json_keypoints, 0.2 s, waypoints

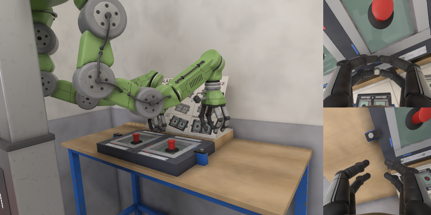R 455 -336 121, 0 0 -100, 31 95 0, 34, tips 18 -25 147, 18 25 146, -18 25 147, -18 -25 146. L 464 -28 63, 0 2 -100, 46 89 1, 0, tips 19 10 128, 18 -5 127, -18 -13 130, -18 13 130. Base. Camera -316 -739 351, 75 64 -16, 64 -76 -7
{"right": {"points": [454.9, -336.1, 240.8, 447.0, -361.6, 120.8, 463.6, -310.6, 120.9], "thumb": [18.4, -24.9, 146.8], "index": [18.4, 24.7, 146.5], "middle": [-18.4, 24.7, 146.8], "ring": [-18.4, -24.8, 146.4]}, "left": {"points": [464.6, -29.8, 182.6, 468.8, -18.8, 62.7, 459.6, -36.5, 62.4], "thumb": [18.7, 9.8, 127.9], "index": [18.4, -4.5, 127.0], "middle": [-18.4, -13.3, 130.1], "ring": [-18.4, 13.4, 130.0]}, "base": [0.0, 0.0, 0.000]}

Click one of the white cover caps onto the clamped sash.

{"right": {"points": [454.9, -336.4, 240.4, 447.1, -361.8, 120.4, 463.6, -310.9, 120.5], "thumb": [18.4, -24.2, 146.8], "index": [18.4, 24.0, 146.4], "middle": [-18.4, 24.8, 146.8], "ring": [-18.4, -24.2, 146.3]}, "left": {"points": [471.1, -63.8, 178.8, 476.1, -54.2, 58.9, 466.2, -71.6, 58.7], "thumb": [18.7, 9.4, 127.7], "index": [18.4, -4.3, 126.7], "middle": [-18.4, -5.7, 126.3], "ring": [-18.4, 5.8, 126.2]}, "base": [-0.1, 0.0, 0.000]}
